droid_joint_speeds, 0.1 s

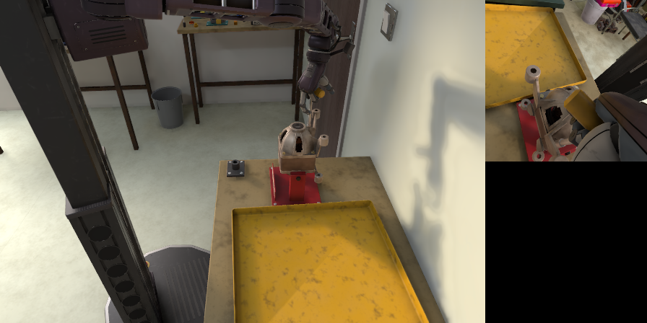R joints 81 8 -117 50 102 -80 -151, 553 -88 278, 39 -3 -92, -89 -26 -37, 55, tips 11 -11 103, 18 35 55, 3 80 105, -7 30 52, -16 27 51. Torso joints 902. Base. Camera 53 -822 767, 26 74 -62, 93 -36 -4

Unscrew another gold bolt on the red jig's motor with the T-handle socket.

[-0.08, 0.18, 0.15, -0.13, 0.45, 0.13, 1.68, 0.30, 0.000, 0.000, 0.000, 0.000, 0.000, 0.000, 0.000, 0.000, 0.000, 0.000, 0.000, 0.000, 0.000, 0.000, 0.000, 0.007, 0.000, 0.000, 0.00]
